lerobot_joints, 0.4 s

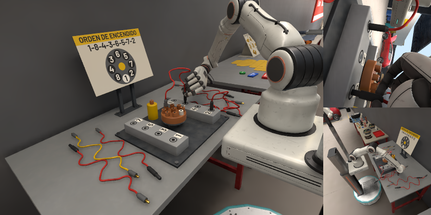R joints 42 57 79 -1 128 97, 563 -164 935, 54 69 -47, -75 65 9, 0, tips 24 52 153, 26 82 155, 9 64 89, -14 60 80, -31 59 72. Torso joints 587. Base. Camera -5 645 1328, 61 -67 -43, -76 -64 -7
{"j1.pos": 41.8, "j2.pos": 57.1, "j3.pos": 78.9, "j4.pos": -0.7, "j5.pos": 128.1, "j6.pos": 97.4, "grip.pos": 0, "thumb_x.pos": 24.3, "thumb_y.pos": 51.6, "thumb_z.pos": 153.4, "index_x.pos": 25.8, "index_y.pos": 82.1, "index_z.pos": 154.8, "middle_x.pos": 9.4, "middle_y.pos": 64.0, "middle_z.pos": 89.2, "ring_x.pos": -14.1, "ring_y.pos": 60.0, "ring_z.pos": 79.6, "little_x.pos": -31.0, "little_y.pos": 59.1, "little_z.pos": 72.2, "t1.pos": 587.5, "forward.pos": 0.0, "left.pos": 0.0, "turn_left.pos": 0.0}

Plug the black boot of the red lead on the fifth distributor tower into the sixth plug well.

{"j1.pos": 41.8, "j2.pos": 58.3, "j3.pos": 78.5, "j4.pos": -0.2, "j5.pos": 127.2, "j6.pos": 97.4, "grip.pos": 0, "thumb_x.pos": 28.5, "thumb_y.pos": 78.5, "thumb_z.pos": 138.4, "index_x.pos": 30.8, "index_y.pos": 57.4, "index_z.pos": 140.5, "middle_x.pos": 9.4, "middle_y.pos": 64.0, "middle_z.pos": 89.2, "ring_x.pos": -14.2, "ring_y.pos": 59.9, "ring_z.pos": 79.8, "little_x.pos": -30.2, "little_y.pos": 58.6, "little_z.pos": 72.7, "t1.pos": 587.4, "forward.pos": 0.0, "left.pos": 0.0, "turn_left.pos": 0.0}
